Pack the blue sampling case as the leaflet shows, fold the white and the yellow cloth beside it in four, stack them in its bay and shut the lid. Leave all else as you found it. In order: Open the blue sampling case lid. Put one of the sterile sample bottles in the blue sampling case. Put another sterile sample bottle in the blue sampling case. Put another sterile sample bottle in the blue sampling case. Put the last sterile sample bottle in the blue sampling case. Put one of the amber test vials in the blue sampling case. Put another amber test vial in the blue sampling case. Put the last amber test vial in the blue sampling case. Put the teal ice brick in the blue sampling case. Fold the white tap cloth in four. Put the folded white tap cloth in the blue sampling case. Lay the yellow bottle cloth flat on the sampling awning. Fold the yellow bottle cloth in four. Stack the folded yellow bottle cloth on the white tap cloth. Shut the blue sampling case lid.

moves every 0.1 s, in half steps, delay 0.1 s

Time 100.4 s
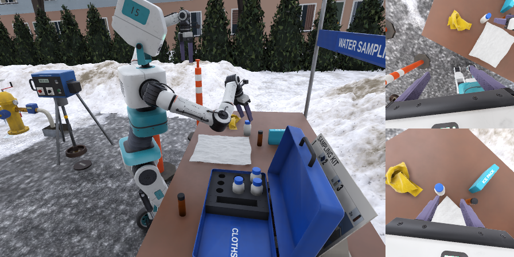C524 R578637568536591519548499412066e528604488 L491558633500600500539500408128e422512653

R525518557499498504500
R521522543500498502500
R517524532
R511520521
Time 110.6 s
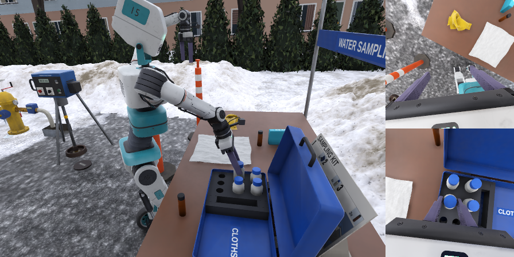C524 R546649453537593494482500402044e468544424 L491558633500600500539500408128e422512653

R500512500
R500510500
R500510500
R500510500
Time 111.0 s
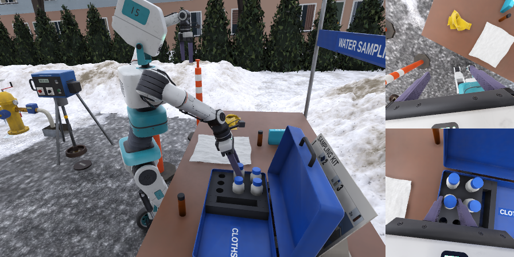C524 R546652453537593494482500402044e469546424 L491558633500600500539500408128e422512653

R500512500
R500512500
R500510500
R500508500
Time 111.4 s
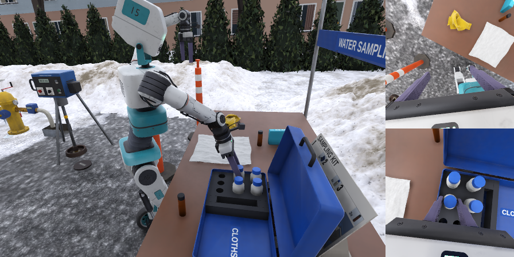C524 R546654453537593494482500402044e470547424 L491558633500600500539500408128e422512653

hold
R500502500
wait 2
R500502500500500500510
hold
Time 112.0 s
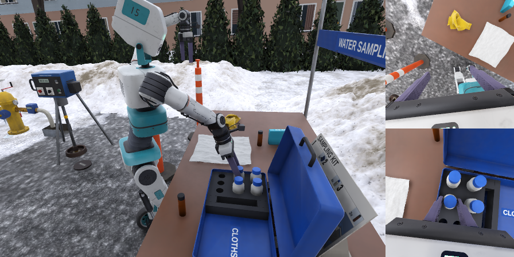C524 R546655453537593494482500402044e471548423 L491558633500600500539500408128e422512653

hold
hold
hold
hold
R498484500
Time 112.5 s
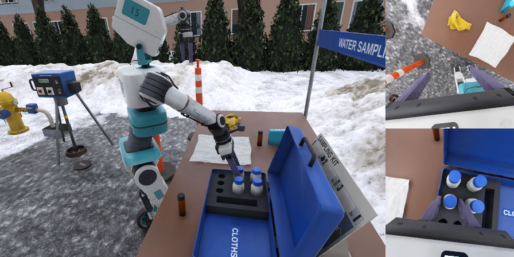C524 R546656453537593494482500402054e471548423 L491558633500600500539500408128e422512653

R496468501
R494452501
R496442503
R504436514500504498500
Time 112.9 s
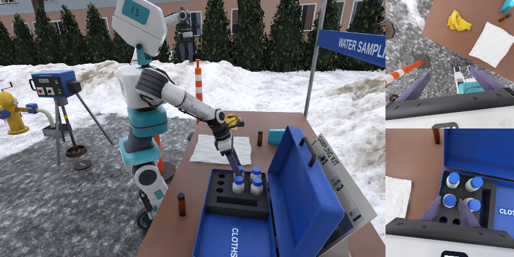C524 R545649453537593494482500402054e468544424 L491558633500600500539500408128e422512653

R514440528499508496500
R528456550499512496500
R539474569499512496500
R546486574497512494500
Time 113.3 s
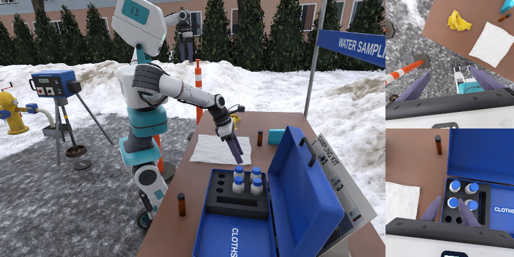C524 R548637459539592491477500403054e467543425 L491558633500600500539500408128e422512653

R551490571497514494500
R558492562499516494500
R566496549499520496500e595658526
R574500535500522498500e588646547
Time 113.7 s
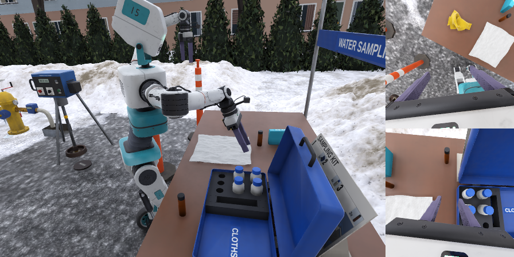C524 R559634475541590485467500406054e488565424 L491558633500600500539500408128e422512653

R581500526500522498500
R586500517500520498500
R587500511500520500500
R587502501498520500500
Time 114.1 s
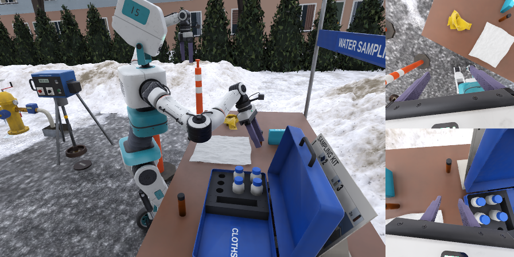C524 R577634481538590479451500413054e506591438 L491558633500600500539500408128e422512653

R588502495498518498500
R589504484499516496500
R585506475499514496500
R579514462500512498500
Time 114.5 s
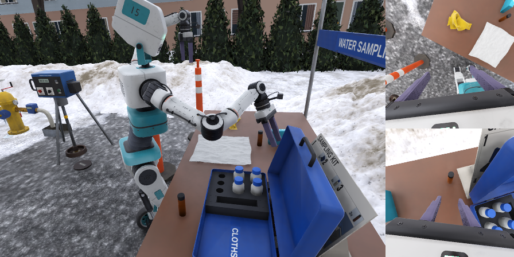C524 R596634480534590474439500421054e518596452 L491558633500600500539500408128e422512653

R572522455498508498500
R561524452497504496500
R549522452499502496500
R536518460500502498500
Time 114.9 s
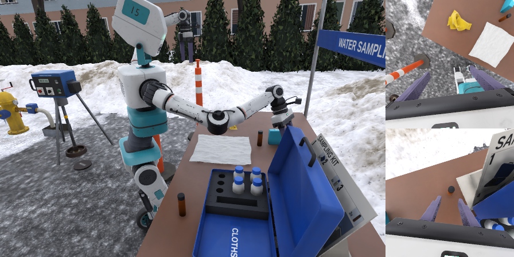C524 R611638472531590471433499426054e523594461 L491558633500600500539500408128e422512653

R526512470500502498500
R515506481
hold
R500500498
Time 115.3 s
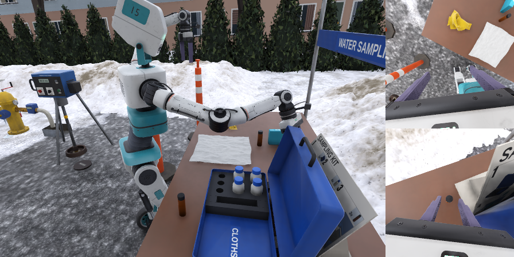C524 R617641465531590471432500427054e525593463 L491558633500600500539500408128e422512653

hold
R500502498500500500496
R502510498
R504518497500500500496
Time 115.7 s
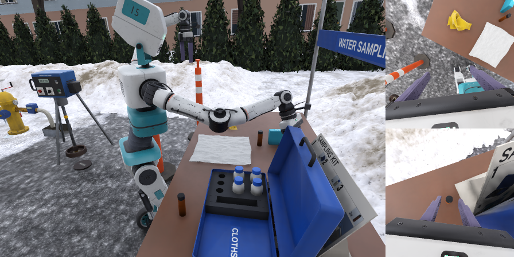C524 R617641465532590470432500427054e525593463 L491558633500600500539500408128e422512653

R506526497
R505530495500500498496
R505532495
R505532495500502500496
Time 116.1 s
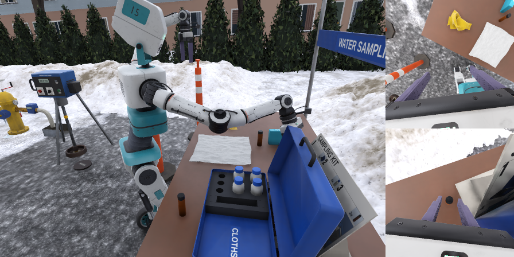C524 R618647464532590470432500427050e524595463 L491558633500600500539500408128e422512653

R506528497500502500496
R504524497
R502514498
hold
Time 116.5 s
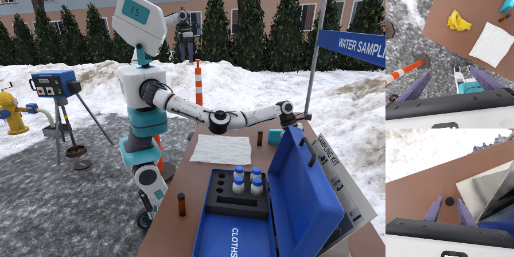C524 R619653464532590470431500427046e525596465 L491558633500600500539500408128e422512653

R500500500
hold
hold
hold
R500500500500500500496
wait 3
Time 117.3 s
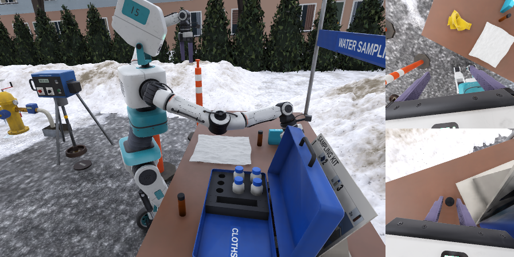C524 R619654463532590470431500427038e525597465 L491558633500600500539500408128e422512653

R500500500500500500496
hold
R500500500500500500496
hold
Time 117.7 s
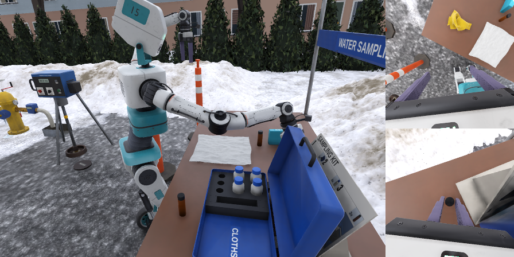C524 R619654463532590470431500427034e525597465 L491558633500600500539500408128e422512653

R500500500500500500496
hold
R500500500500500500496
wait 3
R500490502
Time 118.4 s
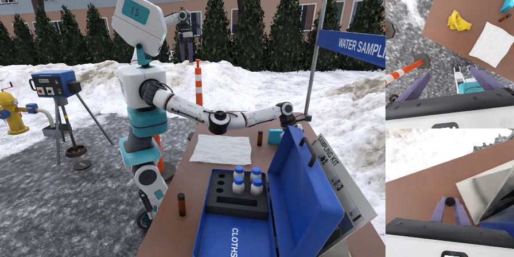C524 R619654463532590470431500427027e525597465 L491558633500600500539500408128e422512653

R499478504
R495468507
R489460510500498500500e501496494
R484454515
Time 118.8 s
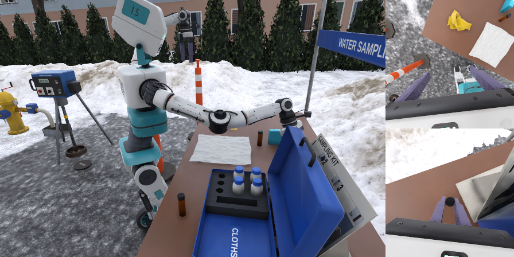C524 R618648465532590470432500427027e525595464 L491558633500600500539500408128e422512653

R475452520500496500500
R462454526500494500500
R450458528500492502500
R442462529500492502500
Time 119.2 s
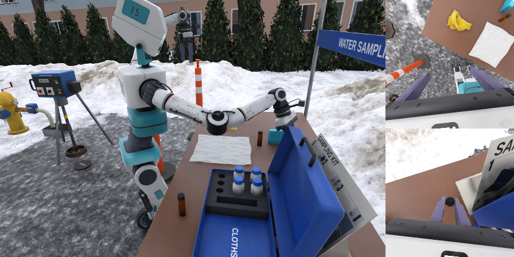C524 R611638470534589471435501424027e522594459 L491558633500600500539500408128e422512653

R438468532500494502500
R434474530500494502500
R434474530500494502500
R432476529500492502500
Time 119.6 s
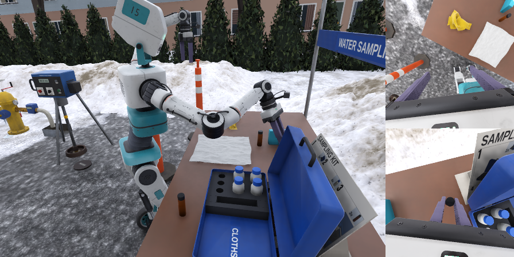C524 R598631476536589473439500421027e518594451 L491558633500600500539500408128e422512653

R429480525500490502500e479482467
R427484515500488502500e469476456
R428484503500484502500
R429486487502482502500
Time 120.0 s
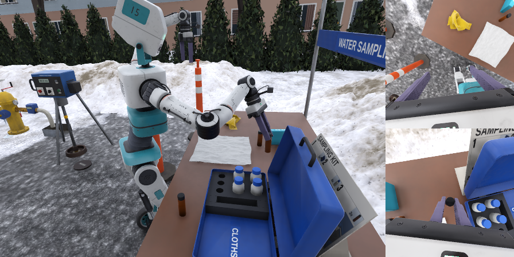C524 R582626481538589476446500416027e512590443 L491558633500600500539500408128e422512653

R433488472502482502500
R435490461500482502500
R439492457500484502500
R440492455500484502500
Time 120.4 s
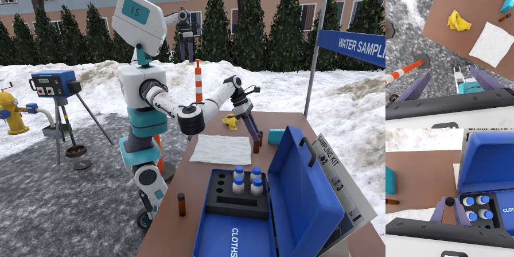C524 R567624474541589481458500409027e497578429 L491558633500600500539500408128e422512653

R440494453500484502500
R442494452500484502500e390402484
R442496450500486502500e390424495
R442498450500486502500
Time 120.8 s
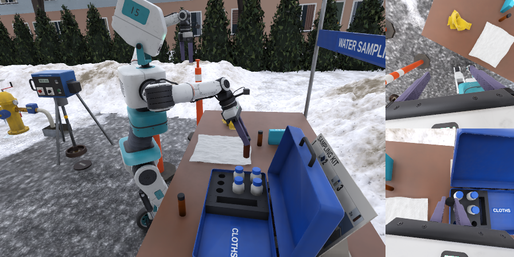C524 R554622463542590486469500405027e474554422 L491558633500600500539500408128e422512653

R442498450500484500500
R443500448500484500500
R445502448500486502500
R445504448500486502500
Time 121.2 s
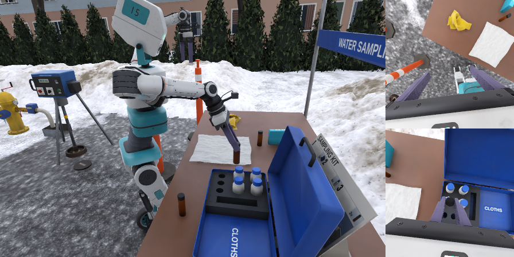C524 R541622452544590492481500402027e450543424 L491558633500600500539500408128e422512653

R445508446498486500500
R447512447498488500500
R450516451498490502500
R460522462498492502500e453522511
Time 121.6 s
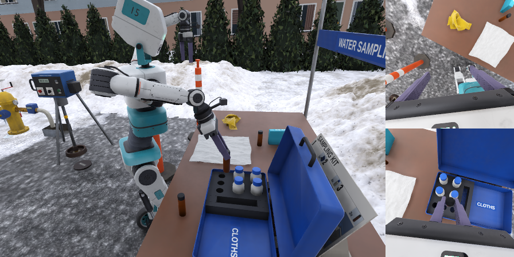C524 R529624441544589496490500400027e430543429 L491558633500600500539500408128e422512653

R469528472500494500500e455564497
R481532481500496500500e466592487
R490538489e486566488
R498538498498500502500e505520491
